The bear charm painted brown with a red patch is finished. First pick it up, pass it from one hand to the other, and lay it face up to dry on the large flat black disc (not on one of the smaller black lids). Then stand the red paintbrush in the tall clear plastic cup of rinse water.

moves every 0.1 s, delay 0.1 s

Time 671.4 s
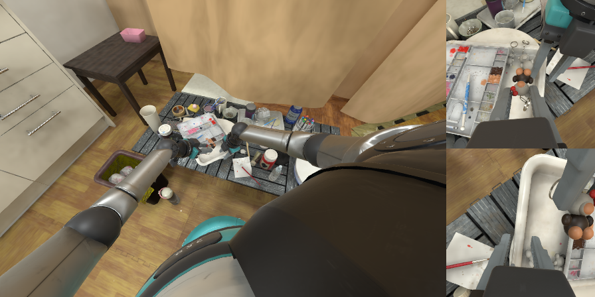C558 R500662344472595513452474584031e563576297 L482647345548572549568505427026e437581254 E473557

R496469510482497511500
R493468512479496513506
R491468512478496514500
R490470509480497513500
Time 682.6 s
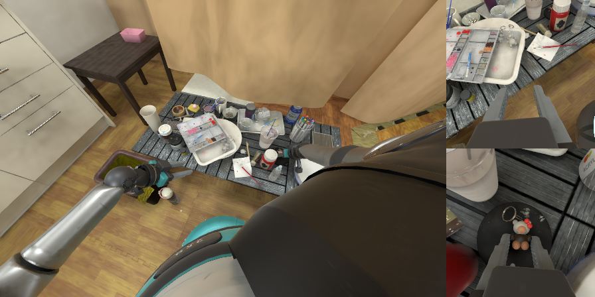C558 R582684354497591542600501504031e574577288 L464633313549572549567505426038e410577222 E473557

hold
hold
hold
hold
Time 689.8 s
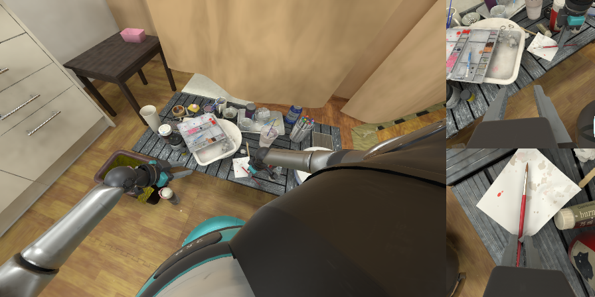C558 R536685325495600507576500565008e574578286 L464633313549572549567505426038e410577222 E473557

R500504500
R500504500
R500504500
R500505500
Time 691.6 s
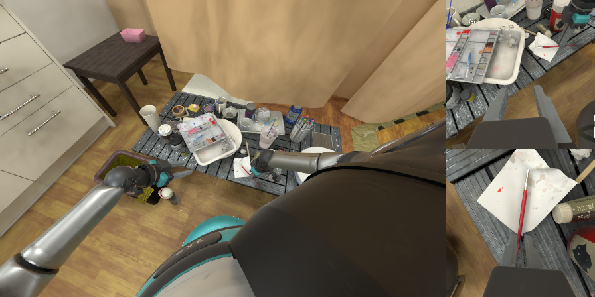C558 R538683323490599513577500564008e577577284 L464633313549572549567505426038e410577222 E473557

R509496487514502511500
R509496488513501511500
R506497492508500507500
hold
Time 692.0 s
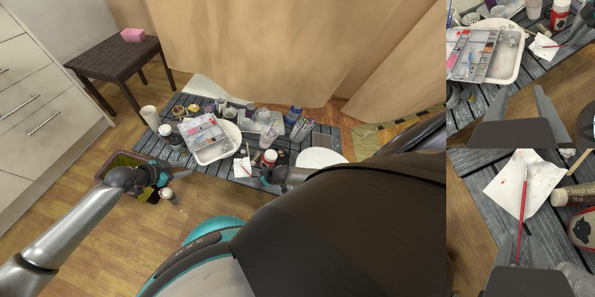C558 R542681318476592530578500562020e587574272 L464633313549572549567505426038e410577222 E473557

hold
hold
R490499512499501499497
R480497525497501498494
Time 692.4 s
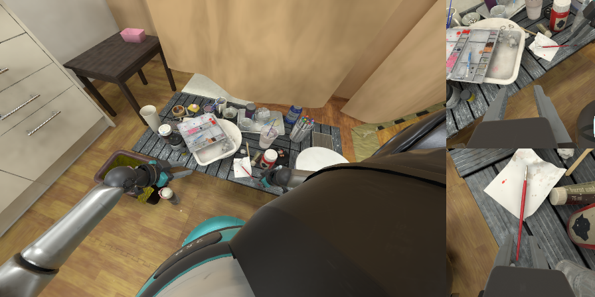C558 R541681318475592531578500562020e588574270 L464633313549572549567505426038e410577222 E473557

R476496531496501497500
R477496530496501497497
R476496529496500497500
R476496529496500498500
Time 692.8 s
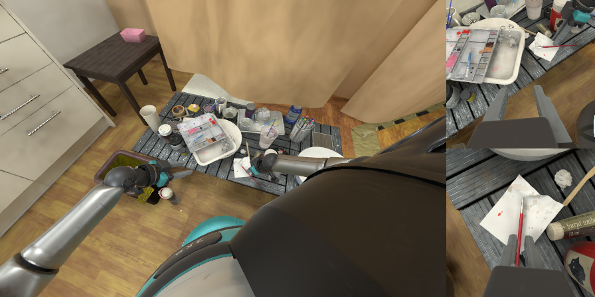C558 R531680331479594527579500561011e580577280 L464633313549572549567505426038e410577222 E473557

R477497528496501498500
R479499526497501497500
R485503519
R492507510499500499503
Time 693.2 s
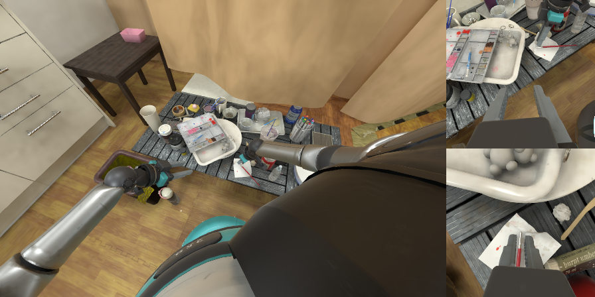C558 R522679343483596523580500561011e569579289 L464633313549572549567505426038e410577222 E473557

R496510505
R497510504500500500495
R499507502
hold
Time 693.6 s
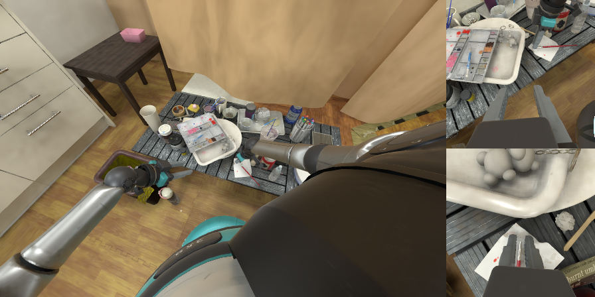C558 R520683345483596522580500561009e562581292 L464633313549572549567505426038e410577222 E473557

hold
hold
hold
hold
R500502500
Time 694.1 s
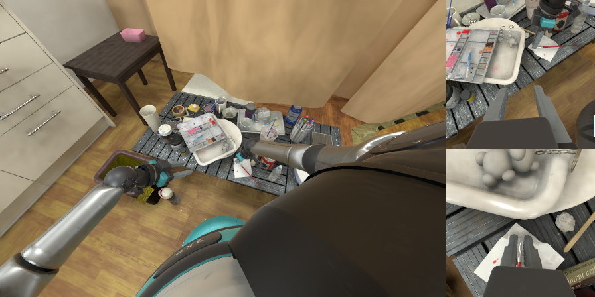C558 R520683345483596522580500561009e561581292 L464633313549572549567505426038e410577222 E473557

R501505500
R501507500
R500506500
R499505500
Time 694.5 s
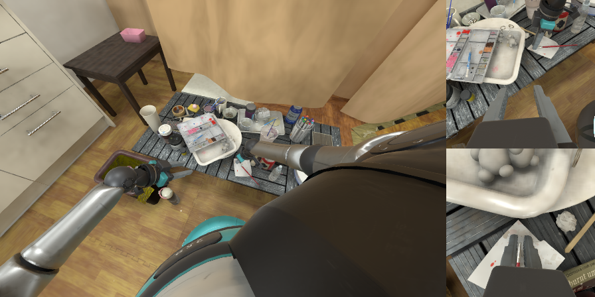C558 R520685345483596522580500560009e560582292 L464633313549572549567505426038e410577222 E473557

R501505499
hold
R501504498500500500497
R500503499500500500500
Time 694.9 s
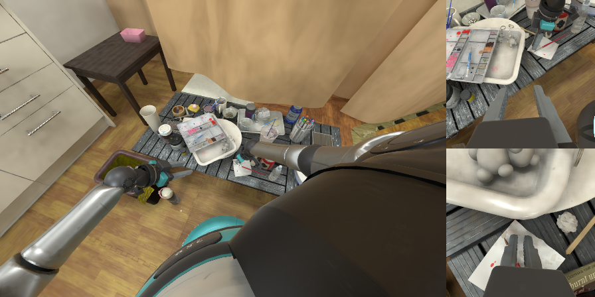C558 R520686346483596522580500561009e558582292 L464633313549572549567505426038e410577222 E473557

R500503499500500500504
hold
R501504499
hold
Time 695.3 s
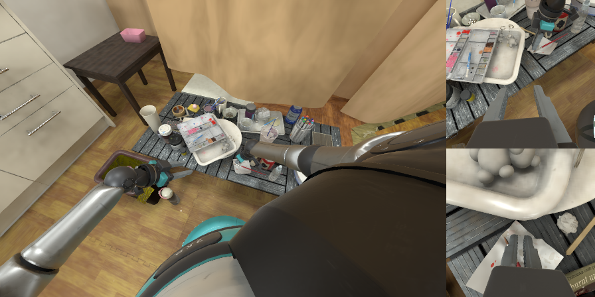C558 R520686346483596523580500561008e558582292 L464633313549572549567505426038e410577222 E473557

hold
hold
hold
R501500498
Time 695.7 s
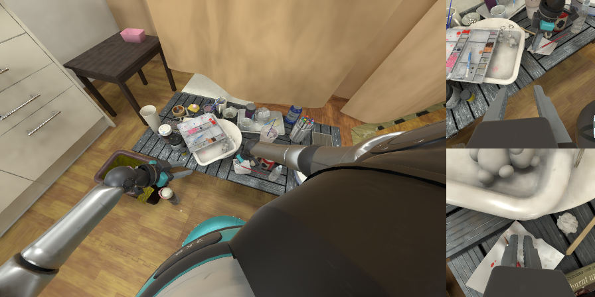C558 R520686346483596523580500561008e558582292 L464633313549572549567505426038e410577222 E473557

R501495498
R502486499
R503479498499499499500
R508482495497496495500
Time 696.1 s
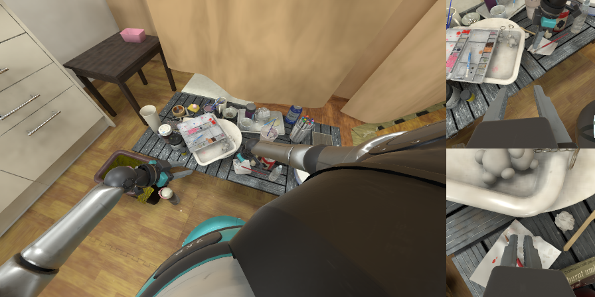C558 R521682345483596522579500561009e562581291 L464633313549572549567505426038e410577222 E473557

R514489491494492491506
R519495488491489488500
R522497486490487486504
R523498486490486485500
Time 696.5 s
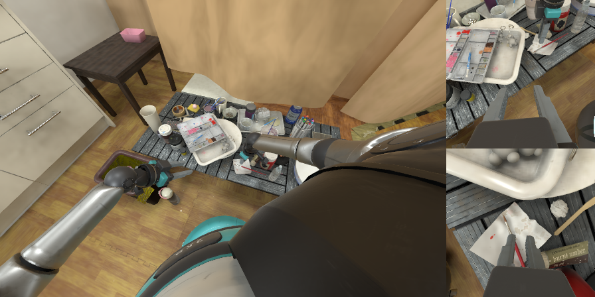C558 R527678341495599511571496570014e566578294 L464633313549572549567505426038e410577222 E473557

R523498486489486485500
R523498486489486485500
R523498486490487485503
R522499488491487485500
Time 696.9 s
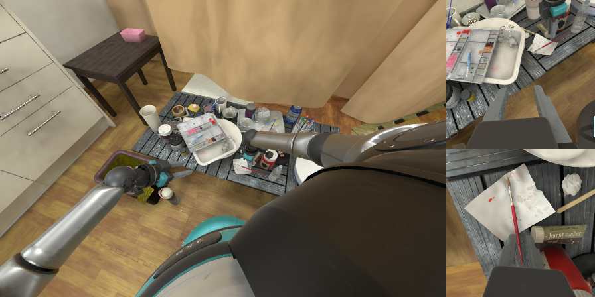C558 R537677335516599497553494584013e564576297 L464633313549572549567505426038e410577222 E473557

R521503489491488487500
R517509491493491490500
R514513493496495493500
R507509497498498497500
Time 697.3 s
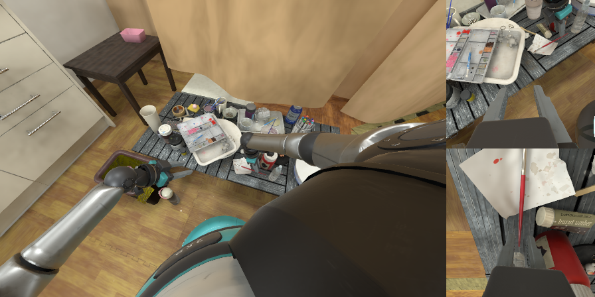C558 R546679330534594490539496592016e559577299 L464633313549572549567505426038e410577222 E473557

hold
hold
hold
hold
R501507499499499500500
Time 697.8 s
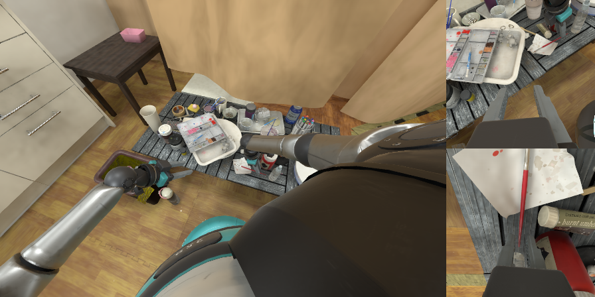C558 R547681330535593489538497593016e556578298 L464633313549572549567505426038e410577222 E473557

R502513499
R501513499499499501500
R501510500
hold
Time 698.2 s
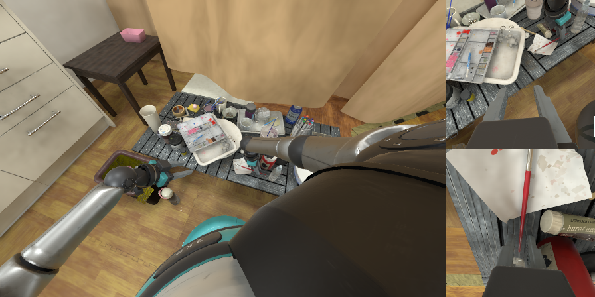C558 R547685329535593488537498593016e552580298 L464633313549572549567505426038e410577222 E473557

R499502500
hold
hold
R500501500
R500503500
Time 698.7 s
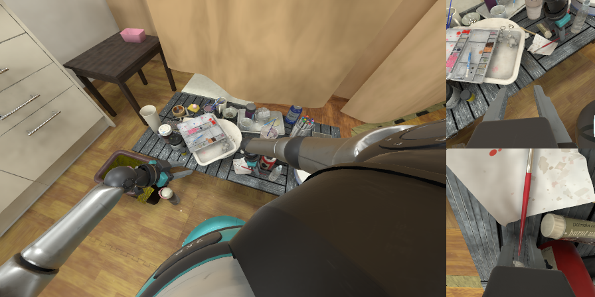C558 R547686330534593488537498593016e550580298 L464633313549572549567505426038e410577222 E473557

R500504500
R500500500
hold
hold
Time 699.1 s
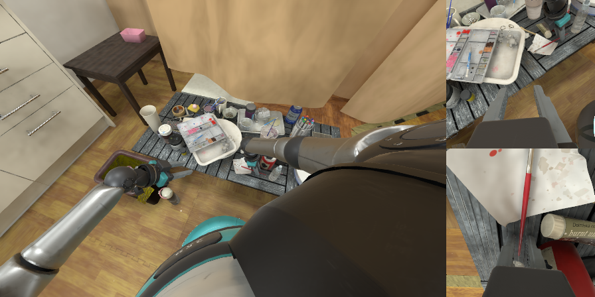C558 R547686330534593488537498593016e550580298 L464633313549572549567505426038e410577222 E473557

hold
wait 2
R500500500500500500495
hold
R500501500500500500497
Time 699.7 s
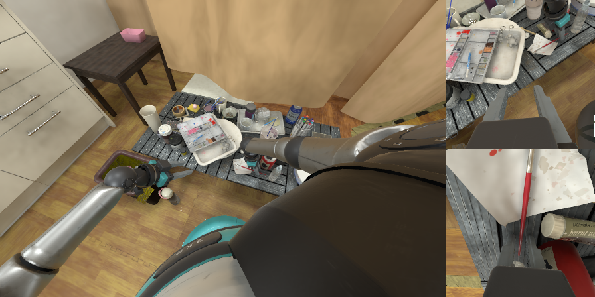C558 R547686330534593488537498593011e550580298 L464633313549572549567505426038e410577222 E473557

hold
R501500501500500500497
hold
hold
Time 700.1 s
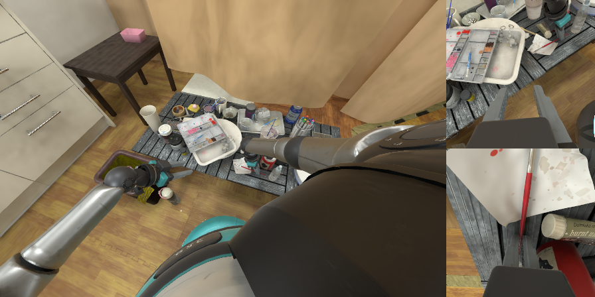C558 R547686329534593488537498593004e550580298 L464633313549572549567505426038e410577222 E473557

hold
hold
R500500500500500500505
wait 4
R499494499
R499487498
R500484498
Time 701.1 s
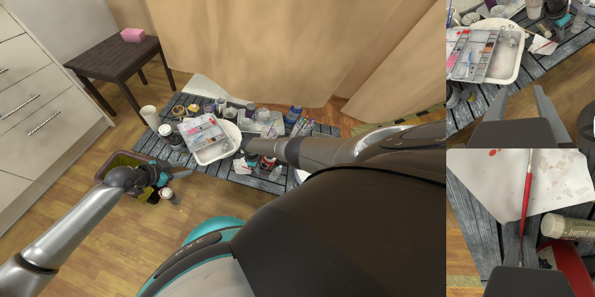C558 R547685329534593488537498593004e551580298 L464633313549572549567505426038e410577222 E473557

R499485498500500500500
R499490498
hold
hold
